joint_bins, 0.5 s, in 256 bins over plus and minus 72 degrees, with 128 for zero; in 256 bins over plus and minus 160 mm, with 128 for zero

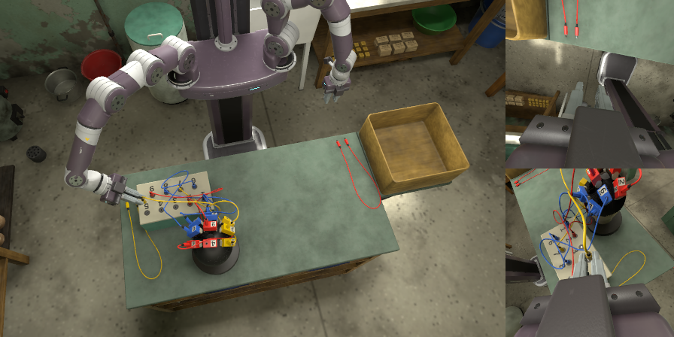R joints 46 63 2 68 -137 -75 43, 487 -414 263, 27 67 -69, 93 -37 1, 11. L joints 52 -9 54 114 2 22 -54, 210 372 251, 0 -2 -100, -1 -100 2, 26. Torso joints 845. Base. Camera 969 -120 1446, -40 9 -91, 21 98 1

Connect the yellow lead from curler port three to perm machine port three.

128 130 130 129 128 133 125 0 128 128 128 128 128 128 128 71 128 128 128 128
